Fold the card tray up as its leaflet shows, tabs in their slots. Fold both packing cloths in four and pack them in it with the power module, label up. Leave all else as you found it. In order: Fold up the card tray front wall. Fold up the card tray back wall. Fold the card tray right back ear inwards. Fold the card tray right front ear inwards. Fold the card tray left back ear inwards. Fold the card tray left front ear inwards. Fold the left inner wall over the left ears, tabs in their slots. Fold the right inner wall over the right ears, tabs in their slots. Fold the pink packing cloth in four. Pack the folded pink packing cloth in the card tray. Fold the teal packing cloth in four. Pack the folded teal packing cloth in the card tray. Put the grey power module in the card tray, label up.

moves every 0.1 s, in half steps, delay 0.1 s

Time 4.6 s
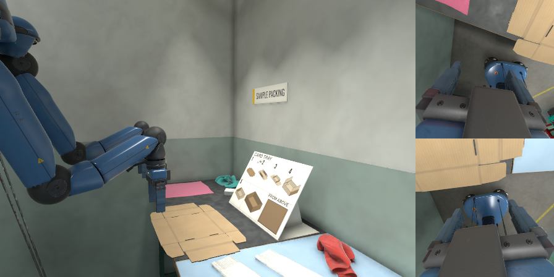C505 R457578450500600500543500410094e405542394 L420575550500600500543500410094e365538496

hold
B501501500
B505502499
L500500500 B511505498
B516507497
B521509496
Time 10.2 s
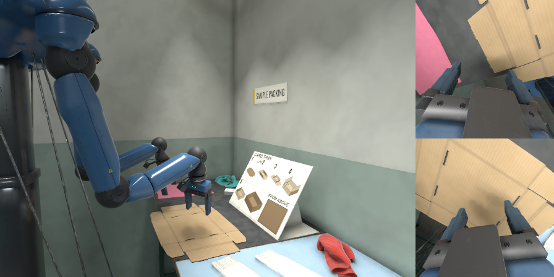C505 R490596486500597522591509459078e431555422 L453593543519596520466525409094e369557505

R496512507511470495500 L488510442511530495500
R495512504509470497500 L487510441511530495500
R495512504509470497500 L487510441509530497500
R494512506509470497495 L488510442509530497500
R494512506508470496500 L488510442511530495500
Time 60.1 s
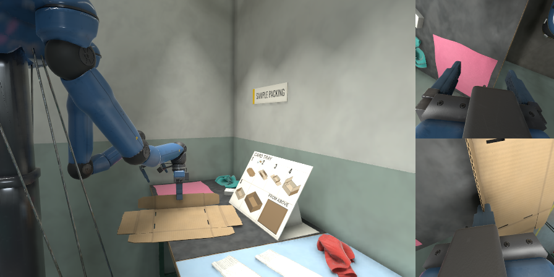C505 R468598526503598481514481403002e437532463 L434582571539591515415541468094e369554499

R516500501500520500500
R522498500500528500500
R527498499500534500500
R531500497500536500500
R531500497500536500500
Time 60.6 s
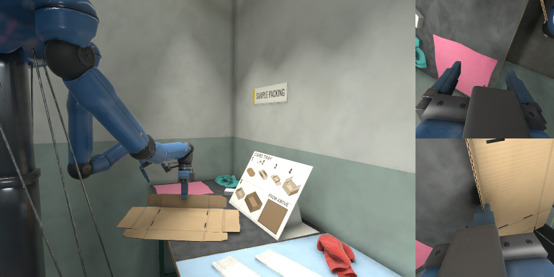C505 R474598526498598481488480403002e442528466 L434582571539591515415541468094e369554499

R529498493500534500500
R530498491501534498500
R529500488500534500500
R528498490500534500500
R527498489500532500500
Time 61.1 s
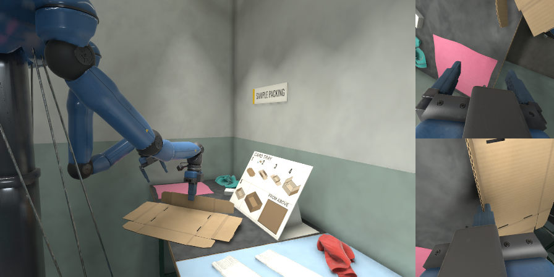C505 R482598524491598483456480412002e448524466 L434582571539591515415541468094e369554499

R526500486500530500500
R526500486500530500500
R524498485500530500500
R523498484500530500500
R521500483500528500500
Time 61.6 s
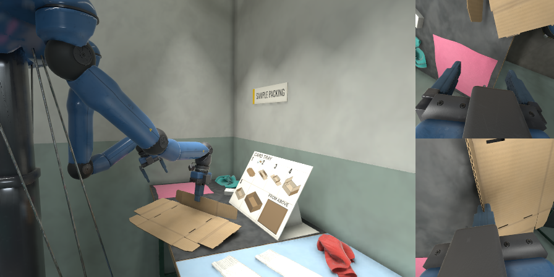C505 R490598520486598486430481431002e454523463 L434582571539591515415541468094e369554499

R521500483500526500500
R520500484500526500500
R520498484500526500500
R518498483500526500500
R517500482500526500500
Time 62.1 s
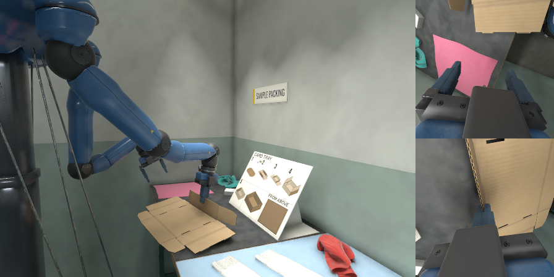C505 R496598515483598490415481451002e457525460 L434582571539591515415541468094e369554499

R517500482500524500500
R517500482500524500500
R516500484501522498500
R508506491502514497500
R504514498502504494500
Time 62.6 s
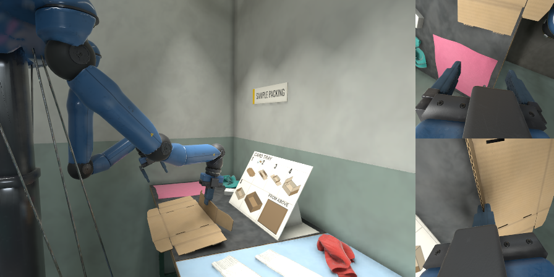C505 R500599511483598494407482469002e458527456 L434582571539591515415541468094e369554499

R503520499503500492500
R502520501504500491500
R502518501504500491500
R502516501503500492500
R500510500502500494500
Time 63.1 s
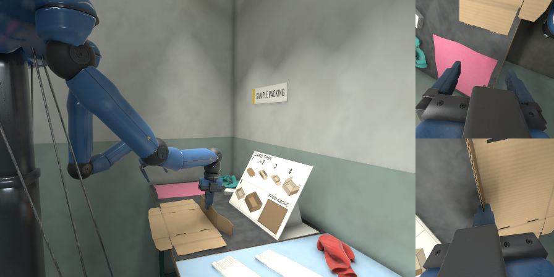C505 R500604511491600497405490470002e455531453 L434582571539591515415541468094e369554499

R500504500
hold
hold
R500500500500500500516 L499510473499502504500
R498500499500500500533 L497522443496502509500
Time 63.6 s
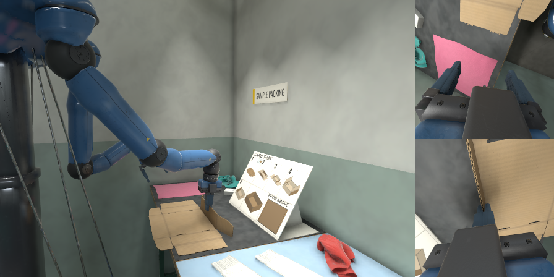C505 R500605511492600497405491470002e454531453 L434583569537592514414540469094e368554498

L497524433495502511500
R498496499500500500536 L495524435497502512500
R502478501502500497500 L495524435496502509500
R505460503504500491513 L495524435496502509500
R504454501503500488500 L497524436495504511500
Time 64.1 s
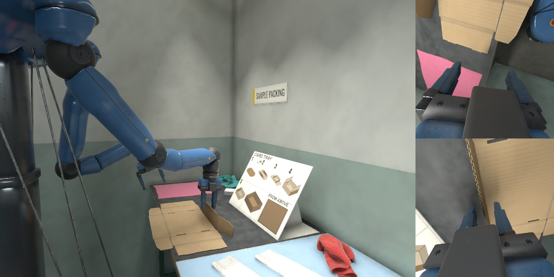C505 R501600512495600499405495469040e452534451 L433590550528596510410530469094e358552493

R501458498506500492505 L497524436495504511500
R486480488516500498500 L495524435495502511500
R471504476526500508505 L499522437496502509500
R462514470531500511500 L507520442499502502500
R461514469532500509505 L515518448501500491500
